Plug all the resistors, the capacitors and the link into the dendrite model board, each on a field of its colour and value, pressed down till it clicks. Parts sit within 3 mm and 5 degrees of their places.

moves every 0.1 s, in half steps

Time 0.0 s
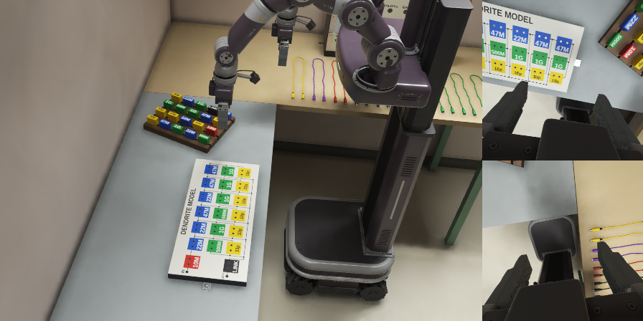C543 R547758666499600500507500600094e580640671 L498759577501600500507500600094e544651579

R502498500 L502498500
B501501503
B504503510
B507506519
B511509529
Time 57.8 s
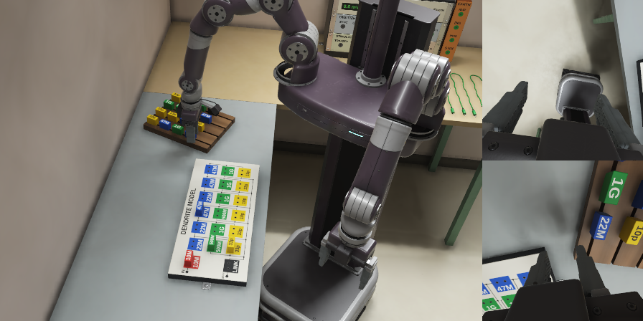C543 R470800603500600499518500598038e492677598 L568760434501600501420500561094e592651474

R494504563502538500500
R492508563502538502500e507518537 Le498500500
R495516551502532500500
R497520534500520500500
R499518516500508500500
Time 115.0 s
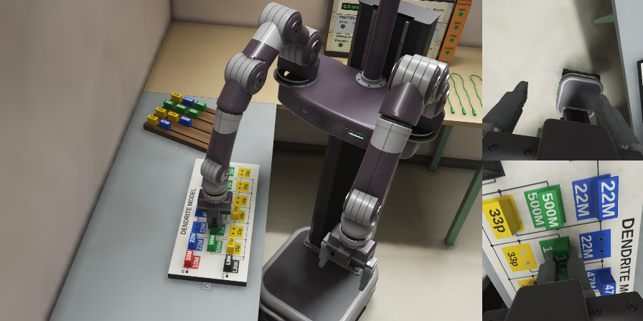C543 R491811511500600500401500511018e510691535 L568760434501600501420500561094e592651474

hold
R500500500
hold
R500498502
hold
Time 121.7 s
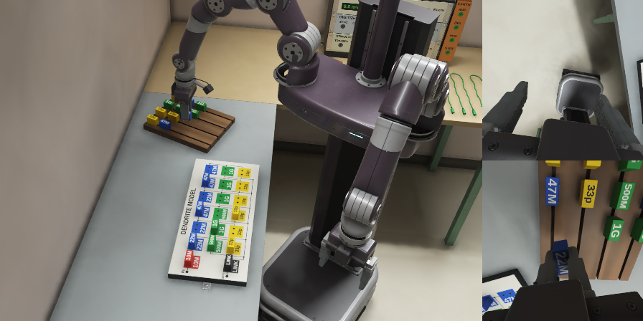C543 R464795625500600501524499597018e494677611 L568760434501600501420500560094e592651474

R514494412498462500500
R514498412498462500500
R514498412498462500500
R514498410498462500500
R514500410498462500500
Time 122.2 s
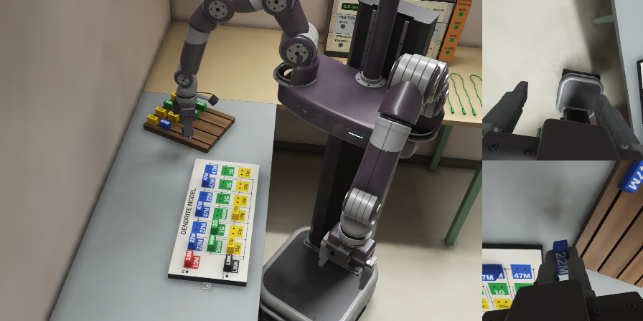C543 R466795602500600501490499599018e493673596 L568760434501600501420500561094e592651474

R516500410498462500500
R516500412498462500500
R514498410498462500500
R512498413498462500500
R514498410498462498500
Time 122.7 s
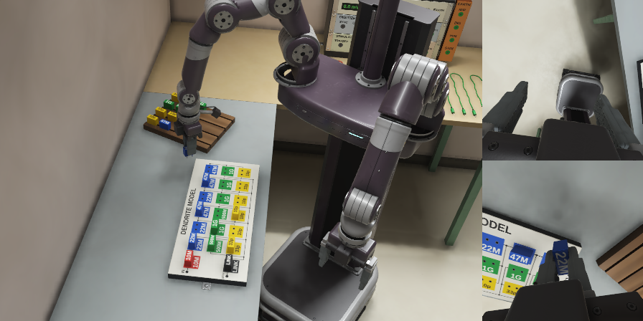C543 R469795578500600500456499590018e494672580 L568760434501600501420500561094e592651474

R514498410498462498500
R514500410498462500500
R514500410498462500500
R514498410498462500500
R514498410498462500500
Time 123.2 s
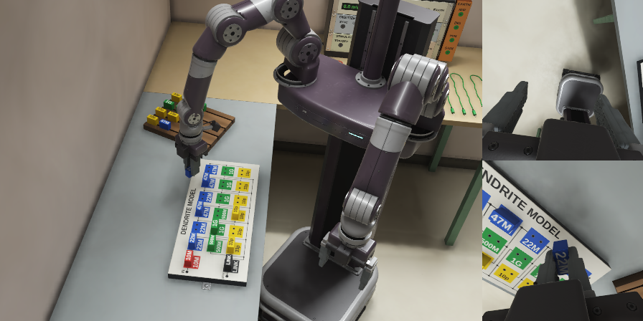C543 R473795551500600500425500567018e497673564 L568760434501600501420500561094e592651474

R514500410498462500500
R514500412498462500500
R514500412498462500500
R514500410500462498500
R512502411500462498500
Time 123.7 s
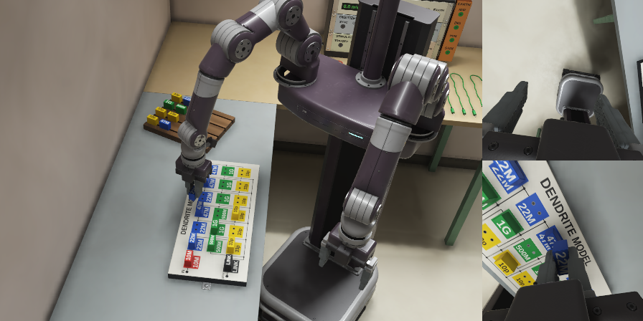C543 R475795530500600501408500540018e501676549 L568760434501600501420500561094e592651474

R512510415498462500500
R511526427498464500500
R509540445498468500500
R505540469498480500500
R503534490498490500500
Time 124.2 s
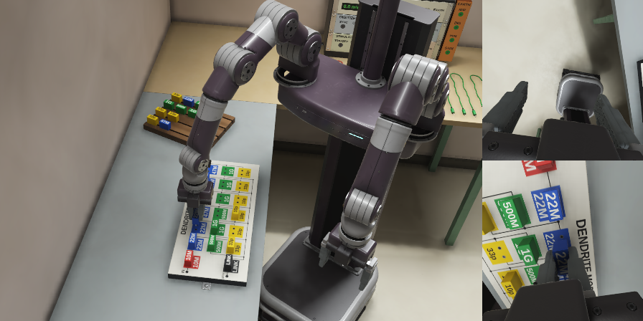C543 R477803513500600501401500511018e503686539 L568760434501600501420500561094e592651474

R502518500
hold
hold
hold
R500502502
R500506502
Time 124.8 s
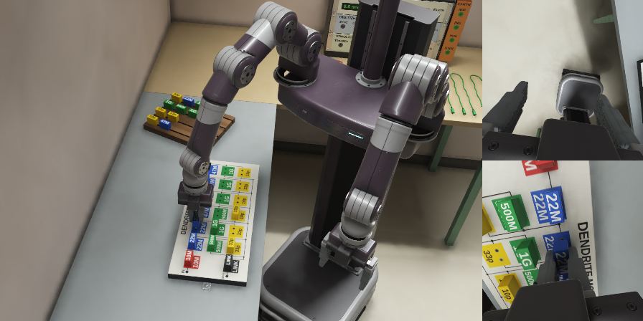C543 R477805513500600500401500511018e503688538 L568760434500600501420500561094e592651474

R500506502
R500506502
R500508502
R500510502
R500508502
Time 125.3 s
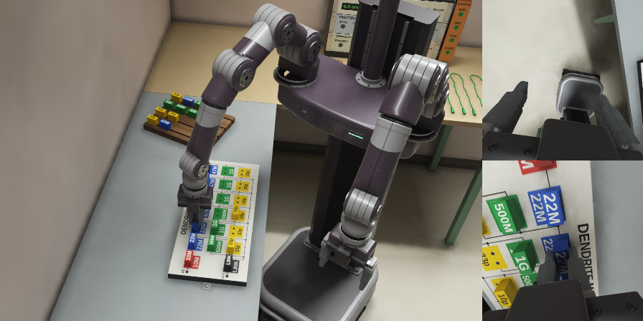C543 R477808513500600500401500511018e502691538 L568760434500600501420500561094e592651474

R500508502
R500512502
R500514502
R500516502
R500514502
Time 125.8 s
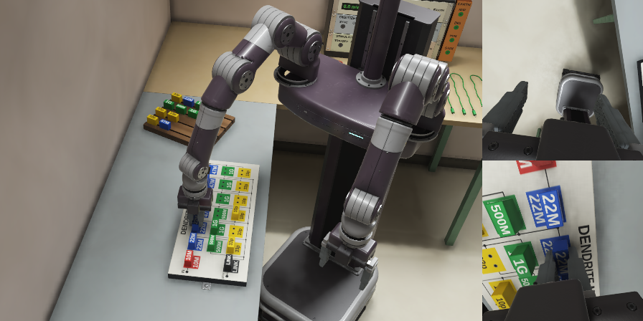C543 R477809513501600500401500511018e502692538 L568760434500600501420500561094e592651474

R500518502
R500522502
R500526502
R500528502
R500528502
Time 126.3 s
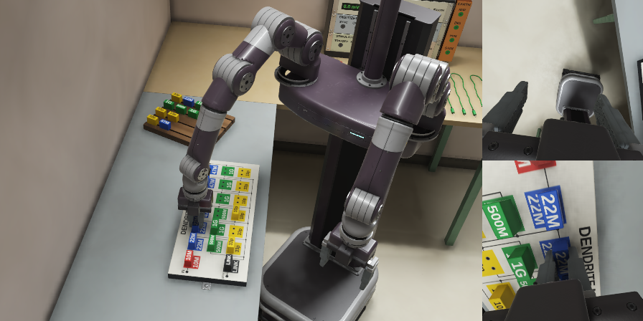C543 R477811513500600500401500511018e502694538 L569760434500600501420500561094e592651474

R498500500 L498500500
R500500500
hold
hold
hold
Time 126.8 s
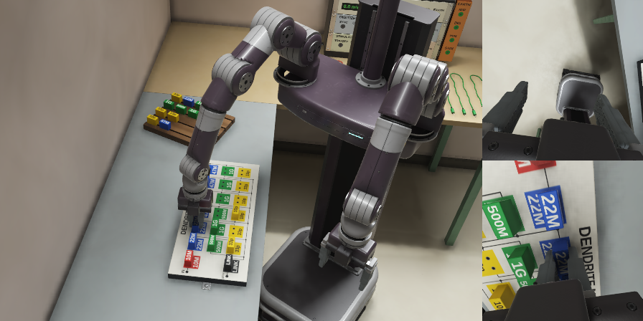C543 R477811513500600500401500511018e502694538 L568760434500600501420500561094e592651474

hold
R500498500
hold
hold
hold
R502498502
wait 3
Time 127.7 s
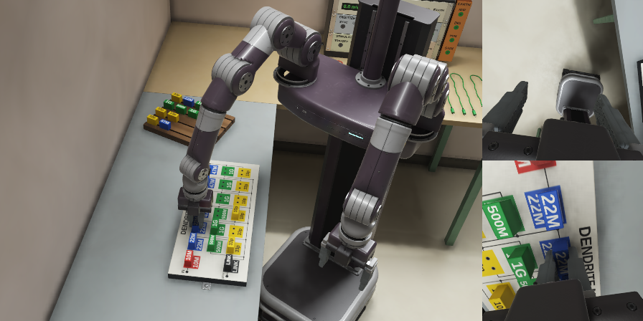C543 R477811513500600500401500511018e502693538 L568760434501600501420500561094e592651474

R500498502500500500520
hold
hold
hold
hold
R502484502500502500500
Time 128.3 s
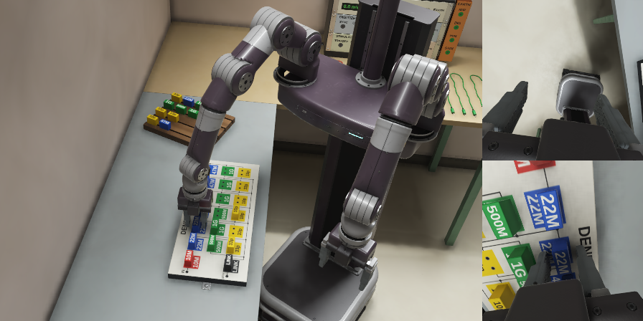C543 R477810513500600500401500511038e502693538 L568760434501600501420500561094e592651474

R502464502498506500500
R500452524498518500500
R497448555500530500500
R495462581502536500500
R494482593502538500500
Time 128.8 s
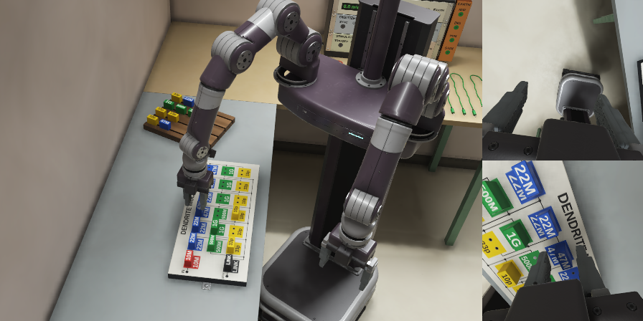C543 R476800526500600500406500533038e501681544 L568760434500600501420500561094e592651474

R493494599502540500500
R493498599500540500500
R495498599500540500500
R495498599502540500500
R495500599502540500500
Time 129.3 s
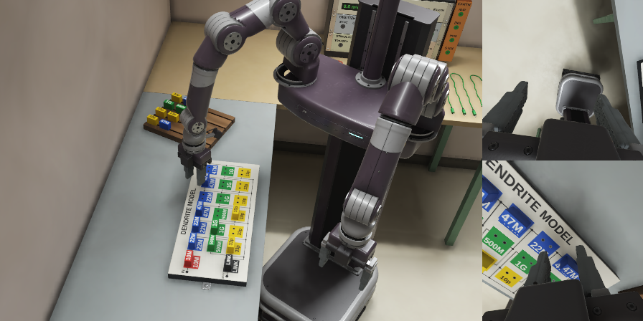C543 R475799549500600499422500563038e496677560 L568760434500600501420500561094e592651474

R495500601502540500500
R493498601502538500500
R493498599502538500500
R495500599502540500500
R495500599502540500500
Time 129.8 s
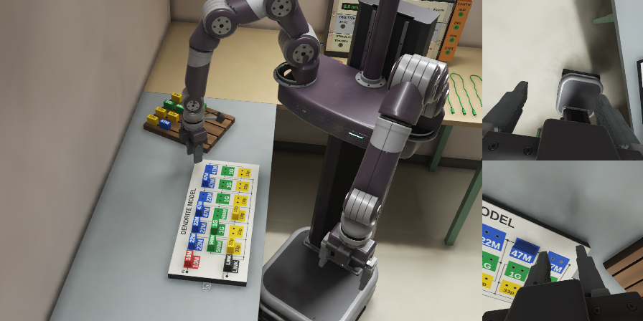C543 R473799575500600499450501586038e492675578 L568760434501600501420500561094e592651474

R495500599502540500500
R495498599502540500500
R493498599502540502500
R493500599502540502500
R495500599502538500500
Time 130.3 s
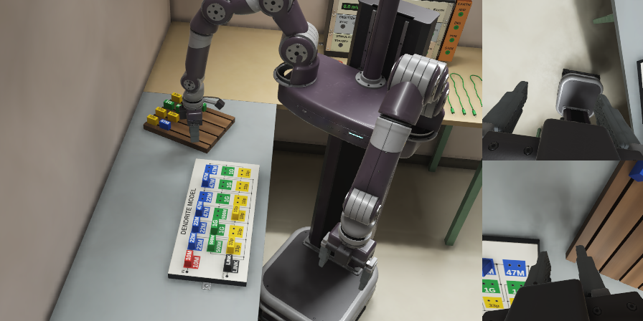C543 R471799604500600499488501599038e492676598 L568760434501600501420500561094e592651474

R495498599502538500500
R493498599502540500500
R493498601502540500500
R495500601502540500500
R495500601502540500500
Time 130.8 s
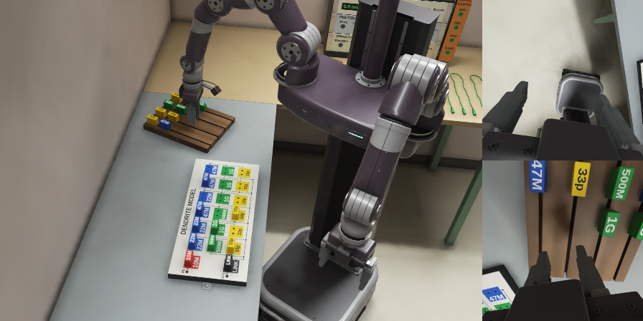C543 R470799631500600499525501597038e494678615 L568760434501600501420500561094e592651474

R495504595502538500500
R494512589502536500500
R496518567502526500500
R499522538502514502500
R502518518502506502500
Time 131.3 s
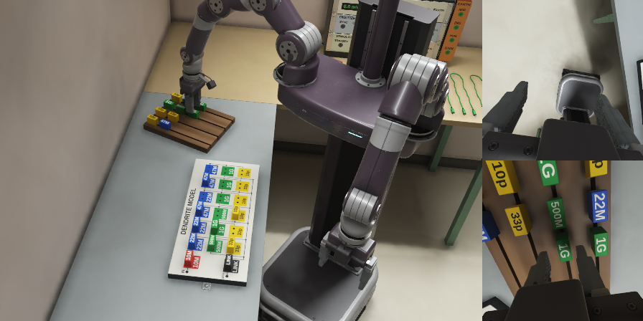C543 R468803647500600500546500589038e496686626 L568760435501600501420500561094e592651474

hold
hold
R502498500500500500500
hold
hold
R504510498
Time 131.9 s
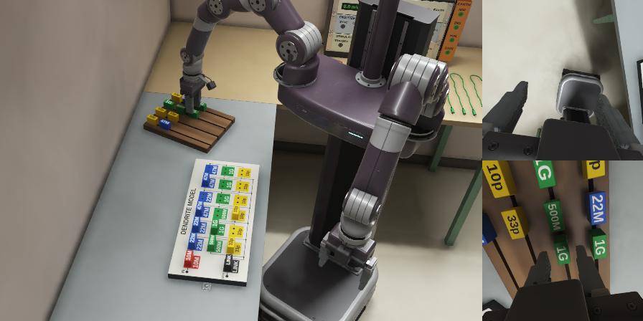C543 R468804648500600500547500588038e496687627 L568760434501600501420500561094e592651474

R504526498
R504530498
R502524500
R502512500
hold
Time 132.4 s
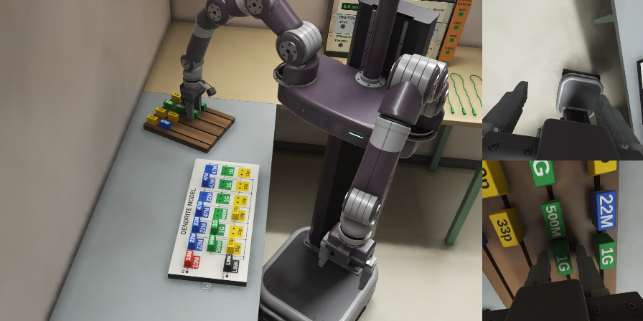C543 R469811648500600500547500588038e495693627 L568760434501600501420500561094e592651474

hold
hold
R502498502500502500462
hold
hold
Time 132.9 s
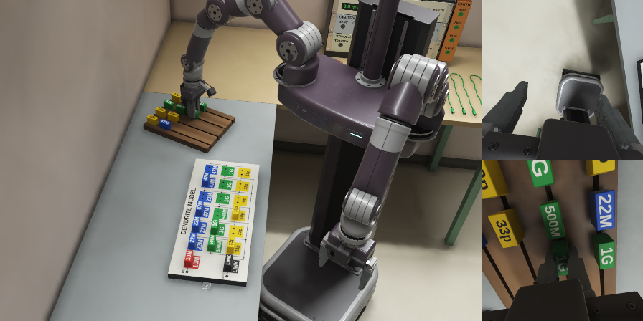C543 R469811648500600500548500588018e495693627 L568760434501600501420500561094e592651474

hold
hold
R502484500
R502464500
R503446494500488500500
R507434483500474500500
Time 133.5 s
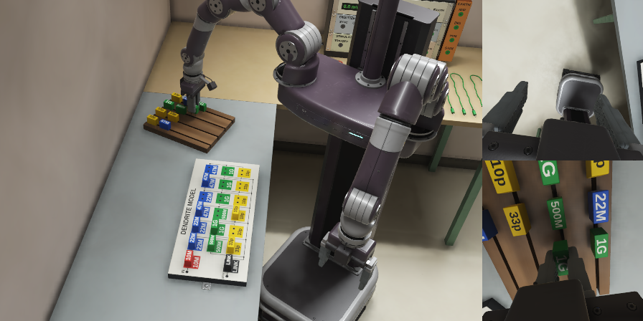C543 R469803647500600501542500591018e496686626 L568760434501600501420500561094e592651474

R511442465500466500500e516446472
R517458446498464498500
R522476432498462498500
R521488426498462500500
R521496424498462500500
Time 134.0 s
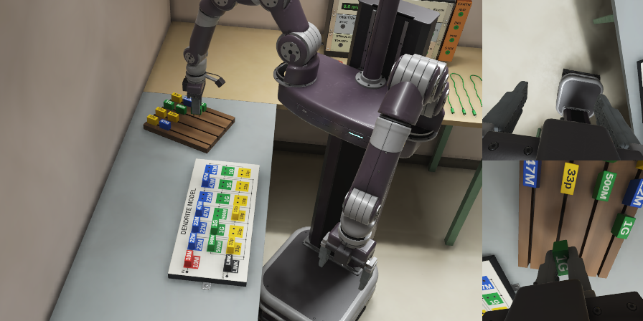C543 R473795631500600500509500600018e498675617 L568760434501600501420500561094e592651474

R523498424500464500500
R523500426500464500500
R523500426498462500500
R521498426498462500500
R521498426498464500500
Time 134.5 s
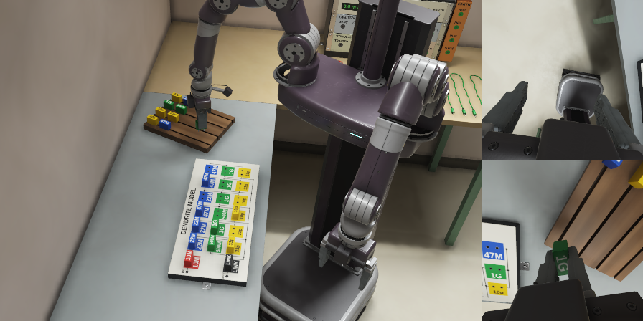C543 R477795612500600501478499598018e497671605 L568760434501600501420500561094e592651474

R523498426498462500500
R521498426498462500500
R521498426500464500500
R521498426500464500500
R521498426498462500500
